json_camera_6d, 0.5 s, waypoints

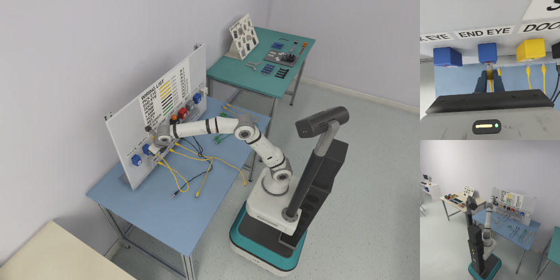R -304 68 1374, -40 45 80, 49 -63 60, 13. Base. Camera 1254, 0 -69 -72
{"arm": {"position": [-0.304, 0.068, 1.374], "rotation": [-0.773, -0.633, -0.035, 0.488, -0.630, 0.605], "gripper": 0.013}, "base": [0.000, 0.000, 0.000]}

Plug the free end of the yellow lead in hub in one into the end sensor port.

{"arm": {"position": [-0.310, 0.066, 1.376], "rotation": [-0.770, -0.637, -0.042, 0.487, -0.628, 0.606], "gripper": 0.000}, "base": [0.000, 0.000, 0.000]}
